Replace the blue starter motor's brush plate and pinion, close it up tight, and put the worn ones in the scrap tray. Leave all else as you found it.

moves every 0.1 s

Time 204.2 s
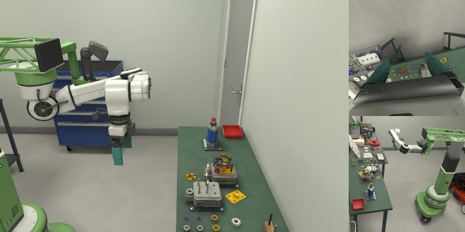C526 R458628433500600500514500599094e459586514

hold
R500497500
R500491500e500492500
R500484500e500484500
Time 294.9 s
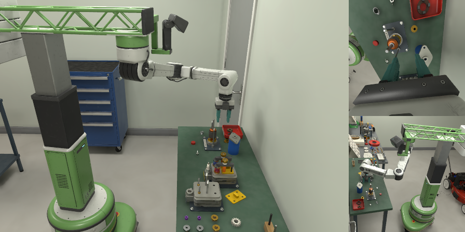C526 R572660557500600500600500496048e504602608

R525513480500500500532
R525515480
R524517481e523504481
R522518483
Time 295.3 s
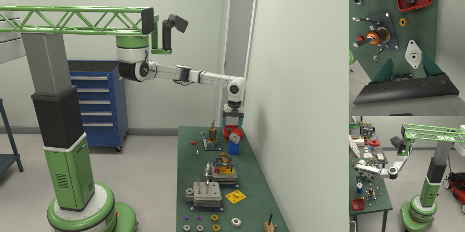C526 R582666549499600500600501496076e515605599

R516519487
R511518491
R505510496
hold
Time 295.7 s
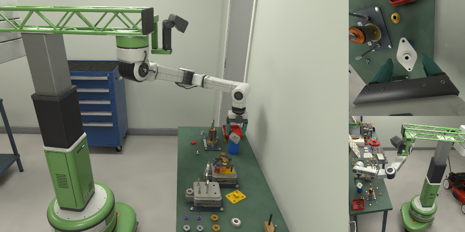C526 R586672546500600500600500496076e519607594

hold
R500500500
hold
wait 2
R499512500
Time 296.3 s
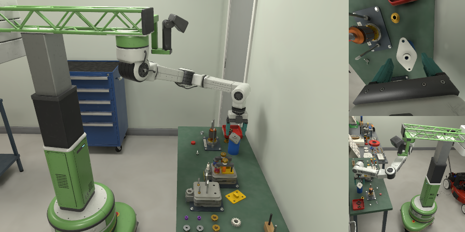C526 R586673546500600500600500496076e519607594

R499523500500500500488
R499527500
R500522500
R500514500
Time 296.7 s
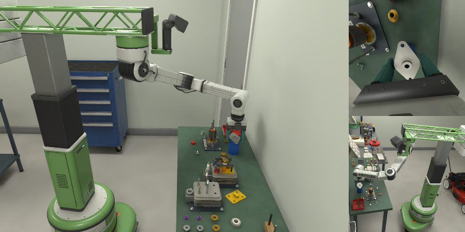C526 R586683546500600500600500496064e518613592

hold
hold
R499499500500500500460
R499499500500500500460
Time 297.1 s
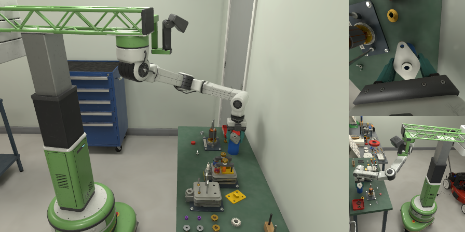C526 R586684546500600500600500496060e518613592

R500499500500500500490
R500499500500500500490
R500499500500500500490
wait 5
R500495500
R500489500
R499473500e502484507
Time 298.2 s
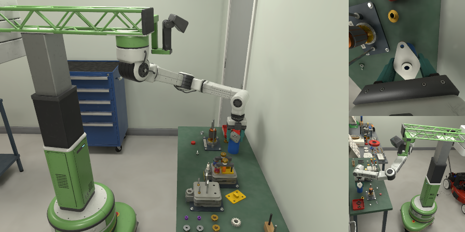C526 R586681546500600500600500496060e518613592

R498458501
R495447505
R490446508
R484447513
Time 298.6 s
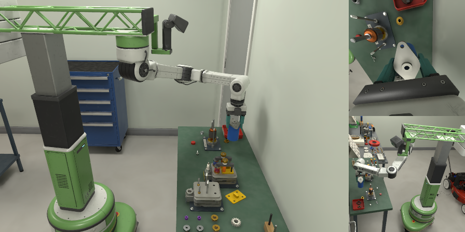C526 R583660548500600500600500496060e518603597

R478451516e483476522
R472458522e477477524
R467464526e469482526
R463471529e464487525
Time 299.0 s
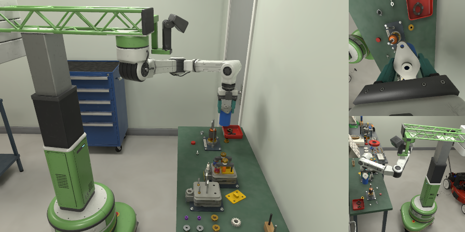C526 R571643558500600500600500496060e508594607

R462477529e460491524
R469489523
R480500516
R490504507
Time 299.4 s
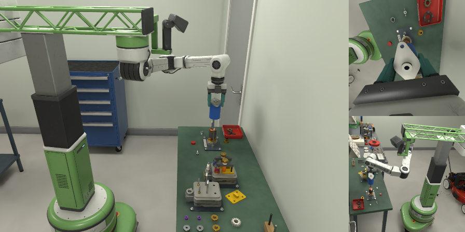C526 R559640567500600500600500496060e494593615

R497501502
R500499500
hold
hold
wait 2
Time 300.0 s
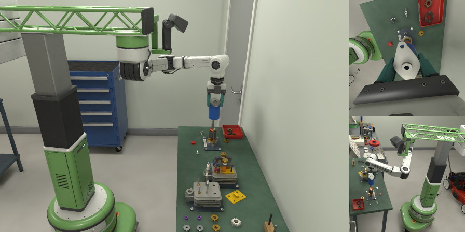C526 R559640567500600500600500496060e493593615

R500511500
R500524500
R500535500
R499539500e495519497
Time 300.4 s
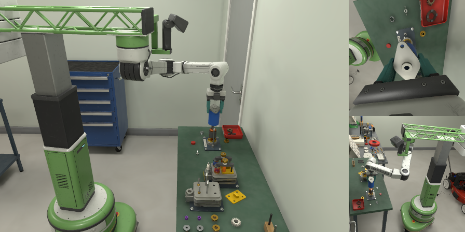C526 R559652567500600500600500496060e492599614

R499537500e496516497
R499530500
R500520500
R500513500
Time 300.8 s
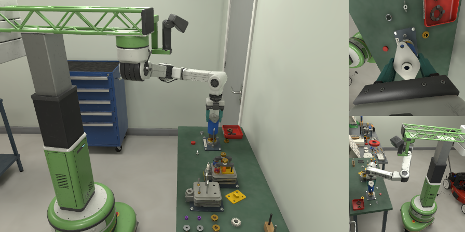C526 R559664567500600500600500496060e491605613

R500513500
R499517500
R499517500
R500513500
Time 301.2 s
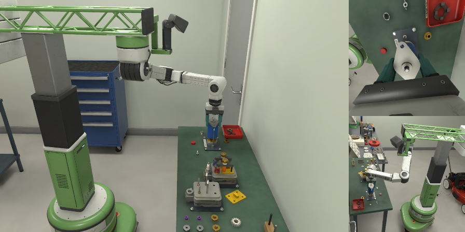C526 R559671567500600500600500496060e490609612

R500511500
R500508499
R500504500
R500500500
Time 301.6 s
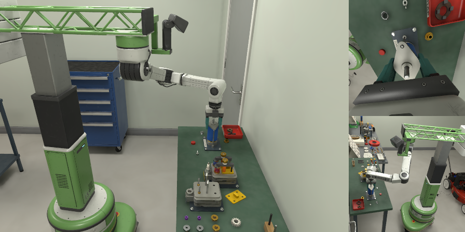C526 R559674567500600500600500496060e490611611

hold
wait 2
R500499500
R499501499
R499503499
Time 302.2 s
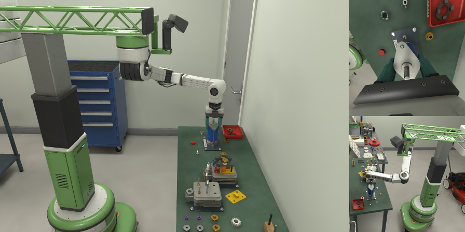C526 R559675567500600500600500496060e490611611

R500504499
R500505500
R500506500
hold
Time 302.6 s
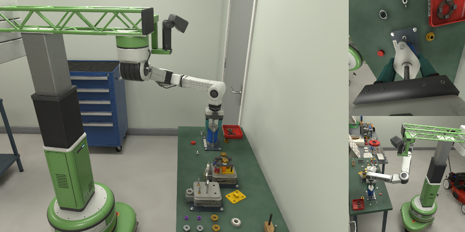C526 R559678567500600500600500496060e489613611

hold
hold
R500500500500500500510
R500500500500500500509
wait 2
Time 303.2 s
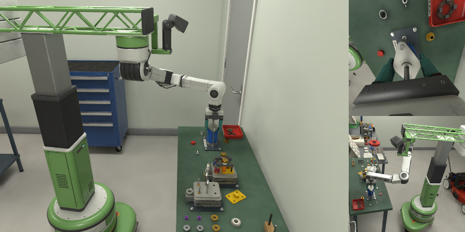C526 R559678567500600500600500496069e489613611

hold
hold
R499500500
hold
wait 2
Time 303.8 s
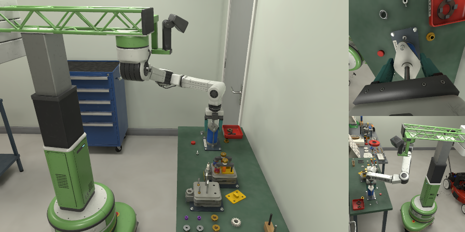C526 R559678567500600500600500496069e489613611

R500492499
R500485500
R500478500
R500474502500500500467
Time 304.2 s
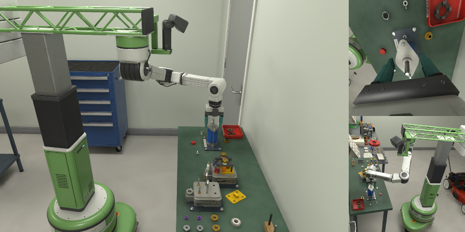C526 R559671567500600500600500496069e490610611

R502475512
R504481524e495484508
R507489537e491486508
R508496546e489490507
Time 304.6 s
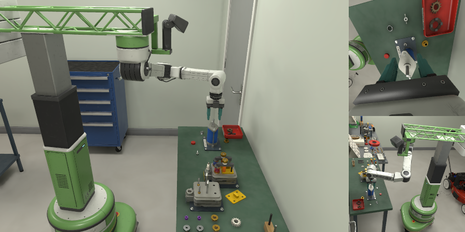C526 R561664579500600500600500496048e488604614

R508505550e489496505
R508514547e492501502
R507527540
R505538530
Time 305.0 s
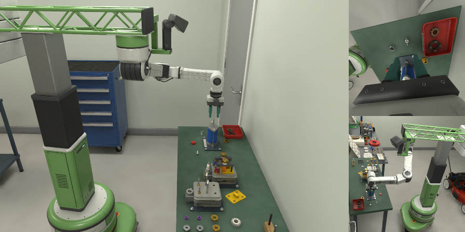C526 R565672597500600500600500496036e485605615

R503546519
R502548511
R501541504
R500529501e502512494
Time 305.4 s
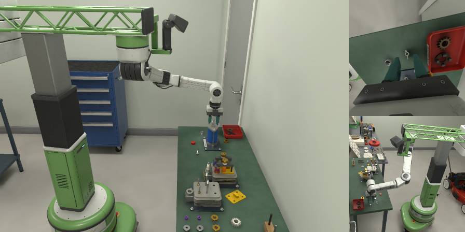C526 R565691601500600500600500496036e485614611

R500515500e500504498
R500505500
hold
hold
hold
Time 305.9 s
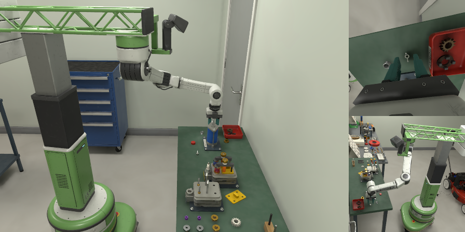C526 R565693602500600500600500496036e486615611

R500507500
R500515500500500500482
R500517499
R500513499
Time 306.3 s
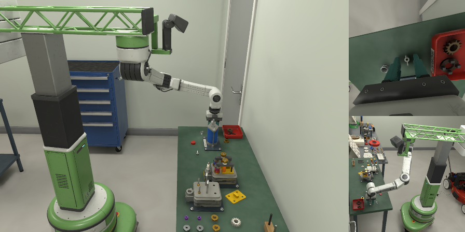C526 R566699601500600500600500496032e486618609

R500508500
hold
hold
R499499500500500500482
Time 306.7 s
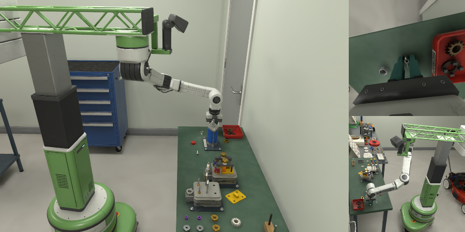C526 R566700602500600500600500496014e486619609

hold
hold
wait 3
R500496500
R500490499
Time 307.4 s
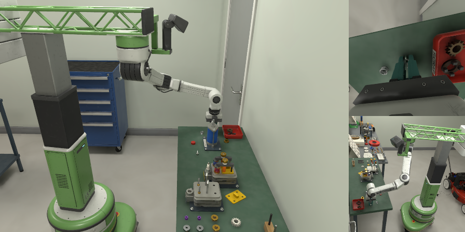C526 R565700602500600500600500496013e486619609

R500475498
R499462495
R497454489e496478511
R495453482e497477511
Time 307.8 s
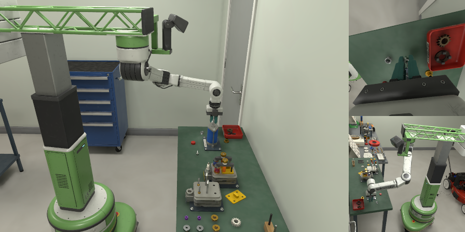C526 R565686599500600500600500496013e485612612

R494455475
R492459469
R491464465
R491470465
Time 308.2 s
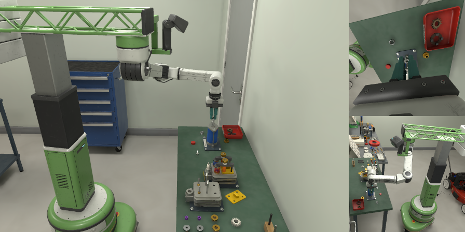C526 R562668587500600500600500496013e484605615

R493485472
R496498482
R498503491
hold
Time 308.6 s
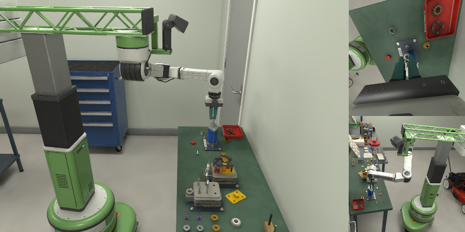C526 R560665578500600500600500496013e486605615

hold
hold
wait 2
R500503500
R500505500
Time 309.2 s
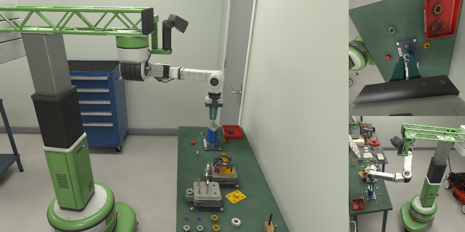C526 R560666578500600500600500496013e486606615

R500506500
R500507500
R500508500e500500500
R500507500
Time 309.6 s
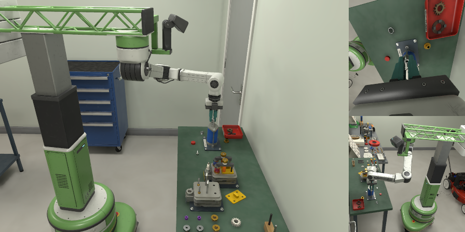C526 R560669578500600500600500496013e486607614

R500504500
hold
hold
R500500500500500500523
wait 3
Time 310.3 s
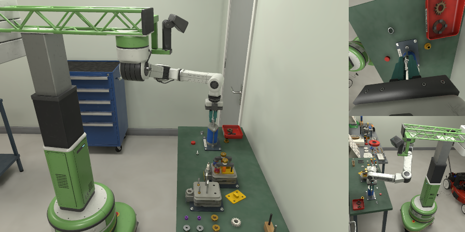C526 R560669578500600500600500496014e486607614

hold
hold
hold
hold
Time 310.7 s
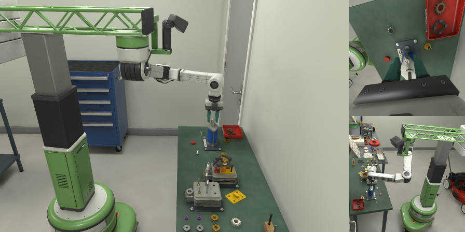C526 R560669578500600500600500496036e486607614

R502497500
R506493500
R507492506
R505495516
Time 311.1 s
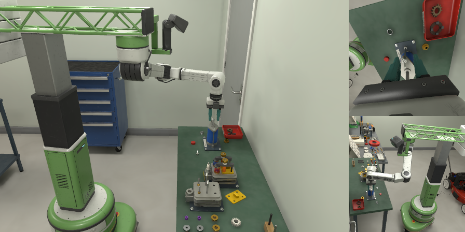C526 R562667580500600500600500496036e487606614

R509498518
R520500510
R522500495500500499500
R514500483
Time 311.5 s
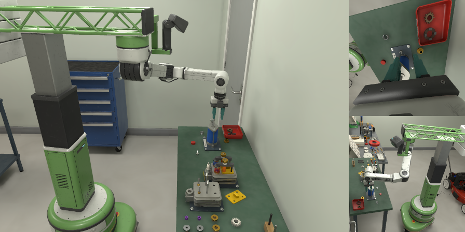C526 R569667582500600500600500496036e491605613

R504500475
R498500471
R491500476
R480500490e488500505
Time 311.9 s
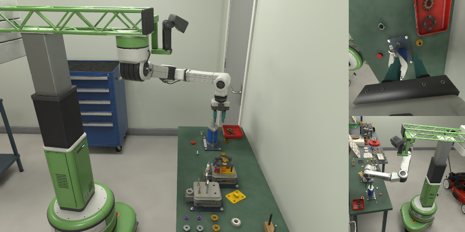C526 R567667572501600500600499496035e494606611

R478500504
R485500516
R495500525
R501500530
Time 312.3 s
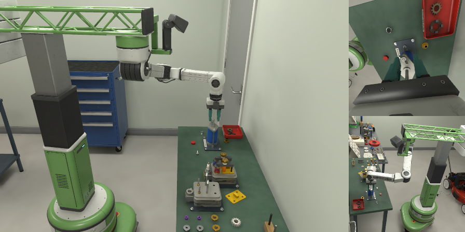C526 R562667579500600500600500496036e487606614

R509500523
R520500510
R522500496
R514499483
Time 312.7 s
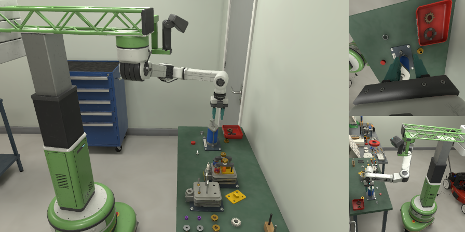C526 R569667582500600500600500496036e491605613

R504499474
R499500471
R491500477e501501499
R480500490e488500505
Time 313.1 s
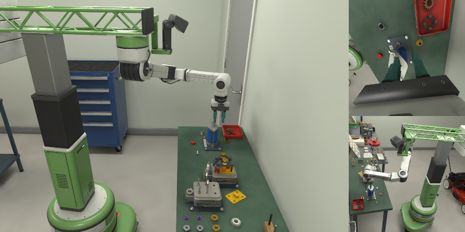C526 R567667572501600500600500496035e494606611

R478499504
R485500516
R495500525
R501500529
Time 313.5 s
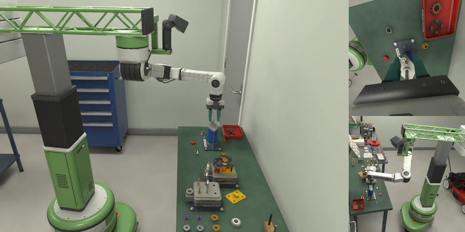C526 R562667579500600500600499496036e487606614

R509500523
R520500510
R522500496
R514499483
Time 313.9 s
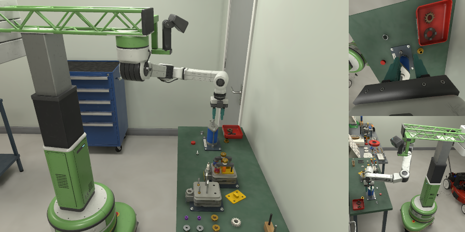C526 R569668582500600500600500496036e491605613

R504500475e512500495
R499500471
R491500477
R480500490
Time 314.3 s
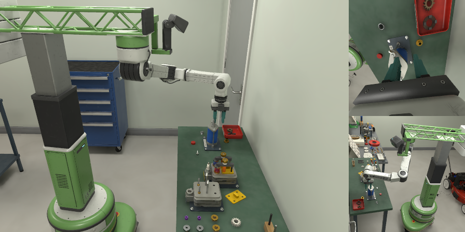C526 R567668573501600500600499496035e494606611

R478500504
R485500516
R495500525
R501500529
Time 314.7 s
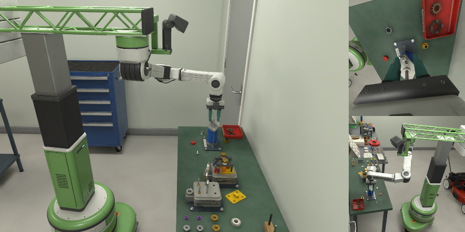C526 R562668579500600500600500496036e487606614

R509499523
R520499511
R522500496e521495494
R514500483
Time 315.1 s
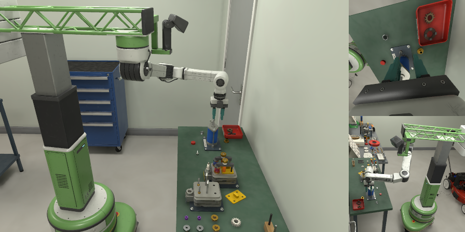C526 R569668582500600500600500496036e491605613

R504500474
R499499471
R491500477
R480500490
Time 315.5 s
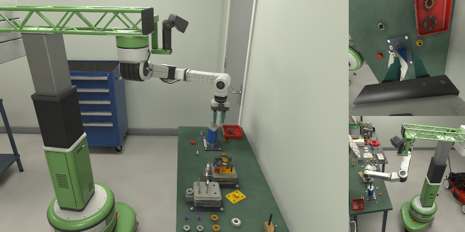C526 R566668572501600500600499496035e494606611

R478500504
R485500516
R494500519
R499500513
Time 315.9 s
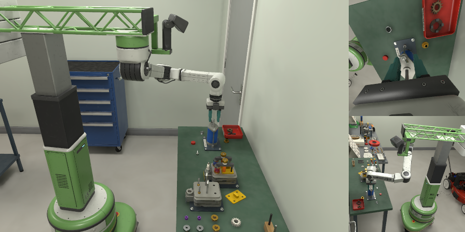C526 R561668578500600500600499496036e487607614

hold
hold
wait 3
R501500499
hold
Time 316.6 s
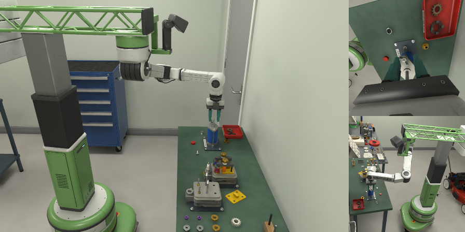C526 R562668578500600500600500496036e487606614

hold
R500494499500500500500
R500486499
R497471495e502483505
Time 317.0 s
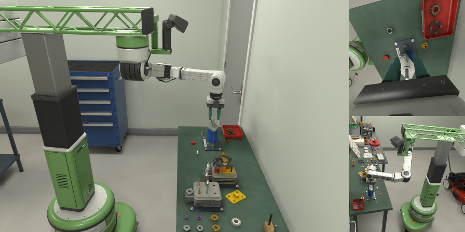C526 R562664578500600500600500496036e487605614

R492461489
R484470477
R477489465
R473508459
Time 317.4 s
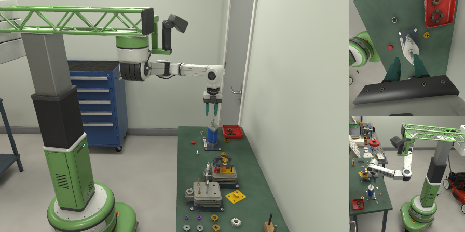C526 R554655566500600500600500496036e488601616

R472520459
R473528460e502520492
R475532462
R477537465
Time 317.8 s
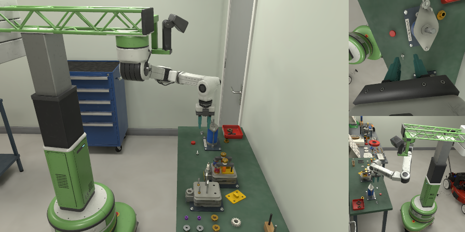C526 R543667550500600500600500496036e488609613

R480541470
R484546476
R488548482
R492542489
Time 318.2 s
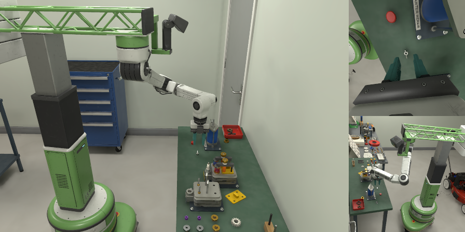C526 R536687541500600500600500496036e487621607

R496532495
R499518499
hold
hold
hold
